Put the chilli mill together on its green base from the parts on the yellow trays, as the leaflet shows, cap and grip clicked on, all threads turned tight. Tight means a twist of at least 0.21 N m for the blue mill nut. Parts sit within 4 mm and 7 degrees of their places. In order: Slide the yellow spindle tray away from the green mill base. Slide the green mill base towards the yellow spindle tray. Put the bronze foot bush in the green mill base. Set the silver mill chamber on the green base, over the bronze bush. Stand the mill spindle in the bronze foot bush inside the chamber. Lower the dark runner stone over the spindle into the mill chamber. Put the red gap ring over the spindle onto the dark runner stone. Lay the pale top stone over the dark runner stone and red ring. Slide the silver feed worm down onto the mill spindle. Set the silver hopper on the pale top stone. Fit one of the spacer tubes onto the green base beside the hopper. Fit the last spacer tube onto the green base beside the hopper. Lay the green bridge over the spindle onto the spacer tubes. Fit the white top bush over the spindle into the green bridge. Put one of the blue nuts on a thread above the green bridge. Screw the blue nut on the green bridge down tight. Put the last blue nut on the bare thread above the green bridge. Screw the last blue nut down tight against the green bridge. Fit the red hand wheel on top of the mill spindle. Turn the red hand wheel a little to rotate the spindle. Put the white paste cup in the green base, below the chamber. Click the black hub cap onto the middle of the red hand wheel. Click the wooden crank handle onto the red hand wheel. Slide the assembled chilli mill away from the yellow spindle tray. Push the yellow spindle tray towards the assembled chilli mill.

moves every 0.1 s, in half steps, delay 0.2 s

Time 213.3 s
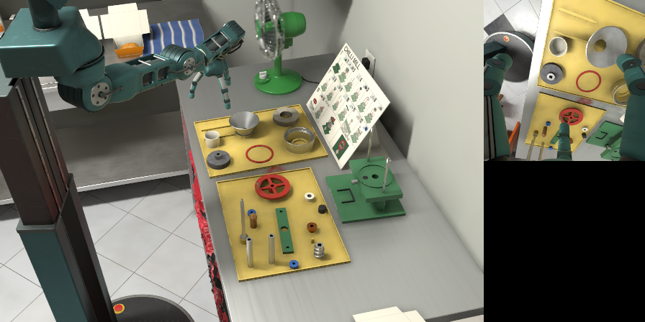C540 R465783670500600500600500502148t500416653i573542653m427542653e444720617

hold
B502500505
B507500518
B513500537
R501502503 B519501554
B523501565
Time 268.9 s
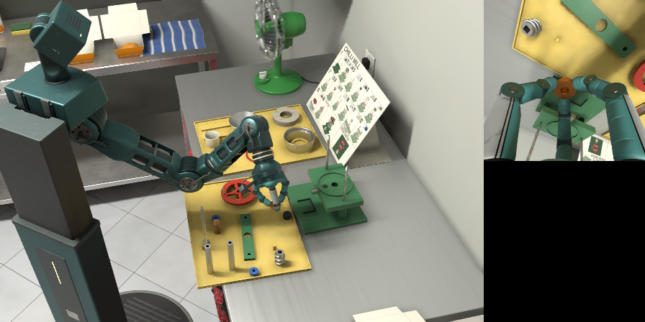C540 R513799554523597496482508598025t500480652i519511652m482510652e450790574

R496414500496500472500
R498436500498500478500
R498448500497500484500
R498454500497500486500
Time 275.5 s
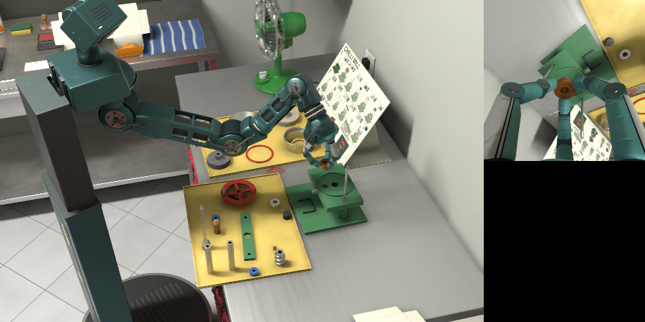C540 R553780576512599497438510578025t500480652i519511652m482510652e483767590

R540536581501470517500i486490492m513495494
R530554563501478513500i486490493m513496494
R519574542i487490493m513496494
R512590521502496499500i487490493m513496494
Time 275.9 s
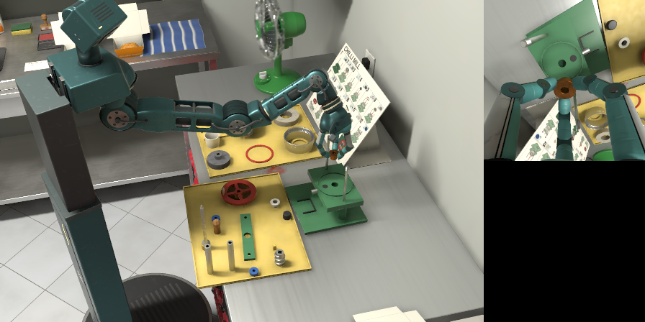C540 R561788593500600499423500564025t500480652i518511652m482510652e486755598

R505596506i486490493m513496494
R503586501i486490493m513496494
R500568500i487490493m513496494
R500540500t501511496i486490493m513496495
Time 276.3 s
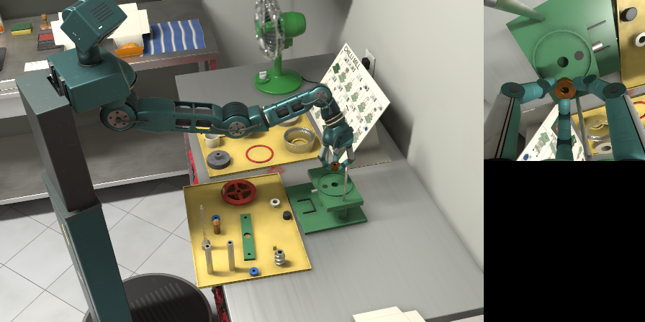C540 R562807596500600500422500562025t500480652i519511652m482510652e484763599

Rt501511496i486490493m513496495
Rt501511496i486490493m513496495
Rt501511495i486490492m513496494
Rt501511495i486490493m513496494
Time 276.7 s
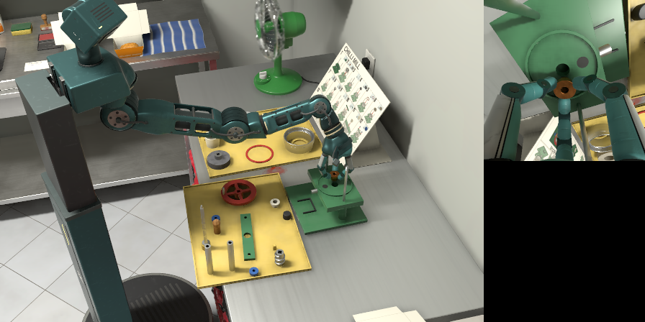C540 R562812596500600500422500562025t500480653i519511652m482510652e483765599

R499500489t501511495i486490493m513496494
R501504478497500499500t501511495i487490493m513496494
R499508474t501511495i486490493m513496494
R500510480t501511495i486490492m512496494
R500514491498500501500i486490493m512496495
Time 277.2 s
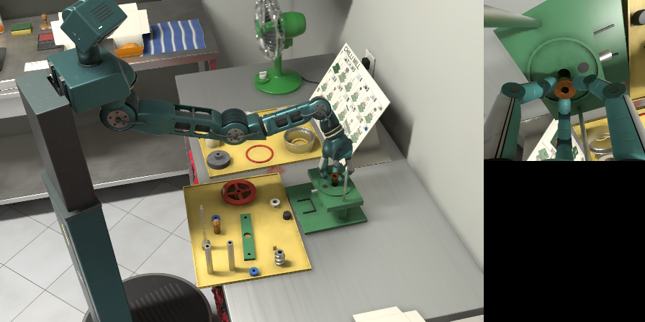C540 R562813592501600499422501562025t500480652i519511652m482510652e483766597

R501514497t501511495i486490493m512496495
R501510502t501511495i486490493m512496495
R498506501i486490493m513496495
Ri486490493m513496495
